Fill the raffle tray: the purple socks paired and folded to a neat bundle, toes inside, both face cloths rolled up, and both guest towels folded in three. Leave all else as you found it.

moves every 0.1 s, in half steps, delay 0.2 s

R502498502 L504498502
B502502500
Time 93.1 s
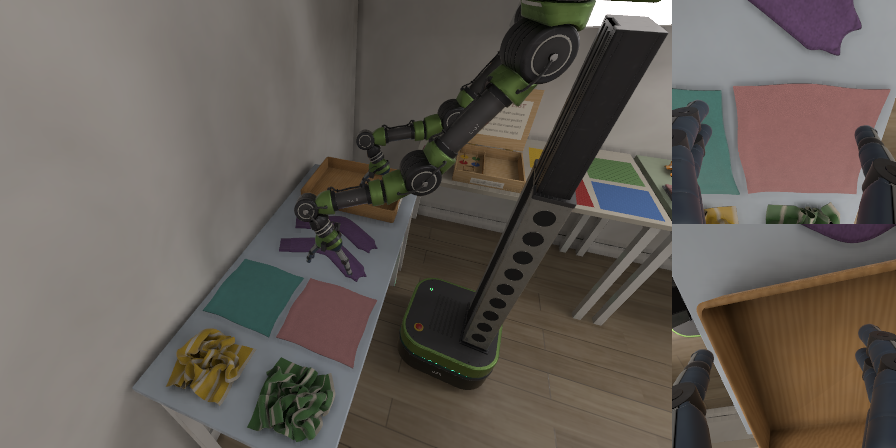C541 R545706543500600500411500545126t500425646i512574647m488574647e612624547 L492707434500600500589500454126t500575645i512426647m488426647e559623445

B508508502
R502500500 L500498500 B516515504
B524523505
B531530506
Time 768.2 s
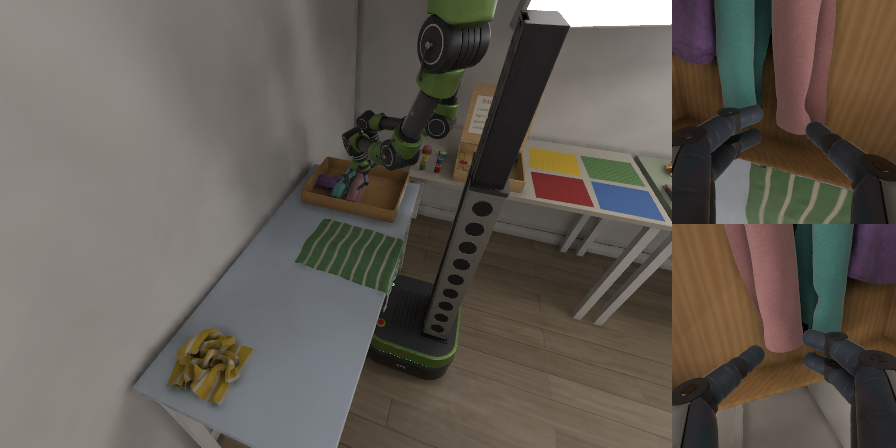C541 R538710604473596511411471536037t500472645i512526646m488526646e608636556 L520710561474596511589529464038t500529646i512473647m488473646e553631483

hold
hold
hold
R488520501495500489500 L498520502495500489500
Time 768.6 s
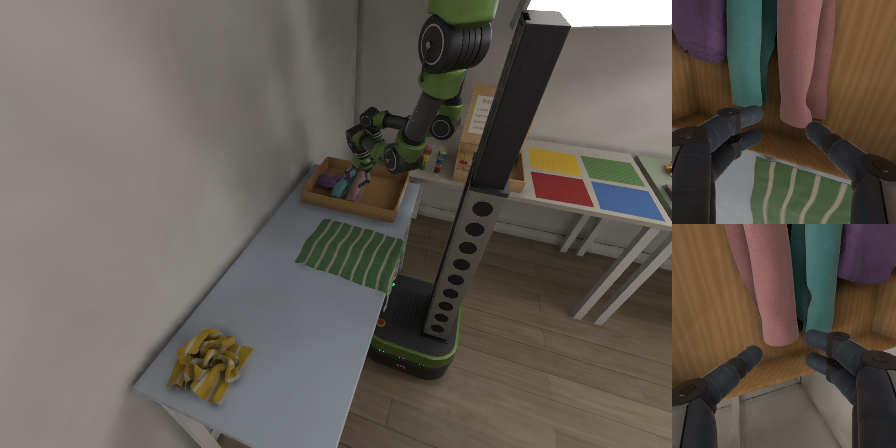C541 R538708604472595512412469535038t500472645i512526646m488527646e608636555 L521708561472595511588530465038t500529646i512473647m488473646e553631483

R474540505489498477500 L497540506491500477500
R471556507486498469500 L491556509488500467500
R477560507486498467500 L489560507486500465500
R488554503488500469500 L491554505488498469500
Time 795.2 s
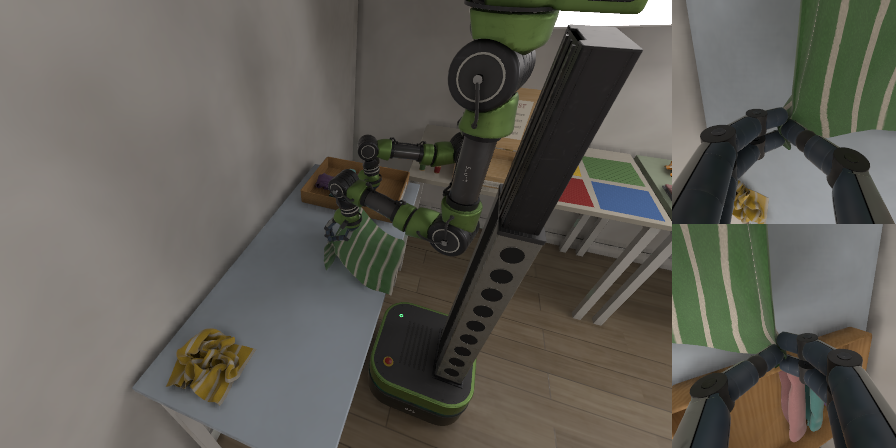C541 R518691514454587518419450532000t500491644i512502646m488502645e616636504 L495691456453586519580551468000t500506645i512495646m488495646e574636397

R487400506514500533500 L487402506512500531500
R483402508514500531500 L483402506512500531500
R483404508511500529500 L483404506511500529500
R481404508511500529500 L481404506511500529500
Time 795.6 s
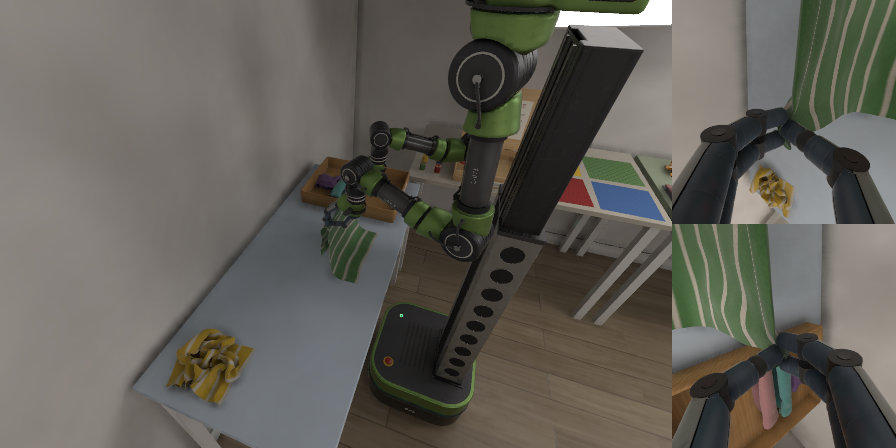C541 R516674515438575525430433527000t500491644i512502646m488502645e623636504 L493674457438575525569567472000t500506645i512495646m488495646e579635392

R481406508511500529500 L481406506511500529500
R481408508511500527500 L481410506509500527500
R483412508511500523500 L481412506509500525500
R483414508508500521500 L481414506509498523500
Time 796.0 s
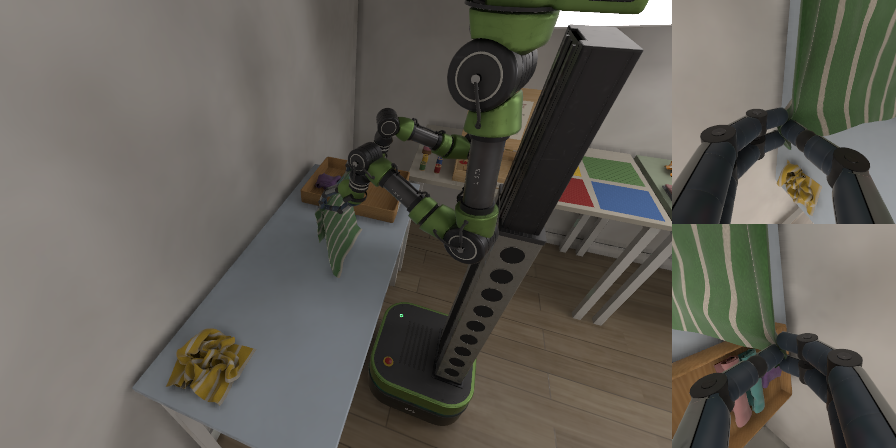C541 R512658516427562529442422522000t500491644i512502646m488502645e625635504 L489658459427562529557578477000t500506645i512495646m488495646e580635391

R481416508508500521500 L481416506508498521500
R481418508508500521500 L481418508508500521500
R483422506508500521500 L481422508506500519500
R485434506508500517500 L485434506506500517500
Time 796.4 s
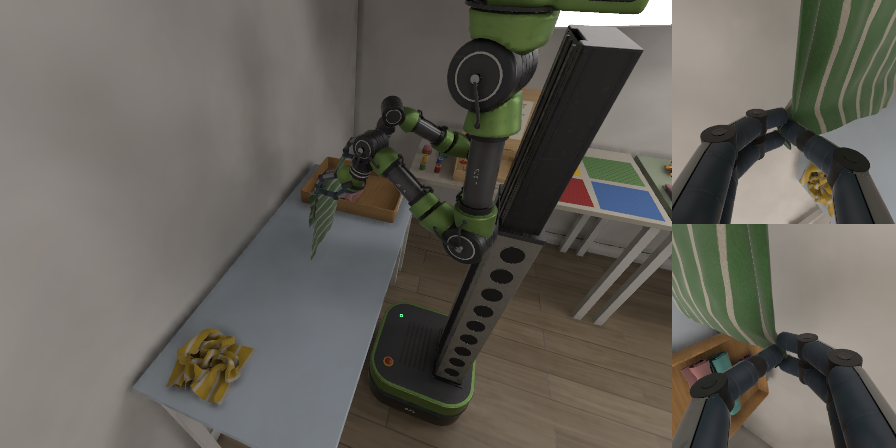C541 R509643518420551532452414518000t500491644i512502646m488502645e623636504 L486643460420551532547586481000t500506645i512495646m488495646e579635392

R489448505506500513500 L488448503506500513500
R494468503 L494470503503500510500
R498484502
hold
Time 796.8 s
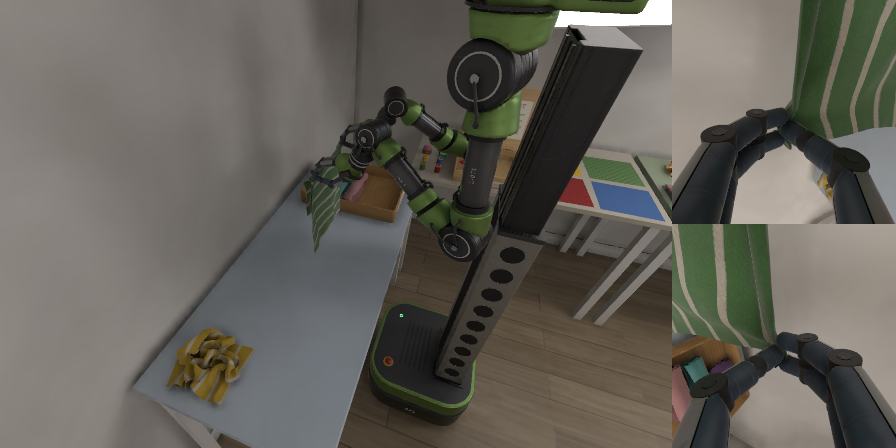C541 R506634518416544533459410515000t500491644i512502646m488502645e621636505 L483633461416543533540590484000t500506645i512495646m488495646e577636393

hold
hold
hold
hold
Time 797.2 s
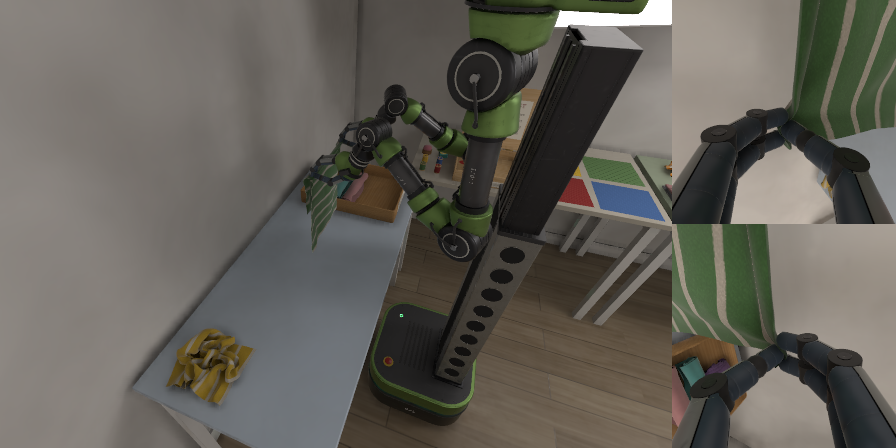C541 R506633519416543533460410515000t500491644i512502646m488502645e620636505 L483633461416542533539591484000t500506645i512495646m488495646e577636393

L502498498
hold
hold
hold
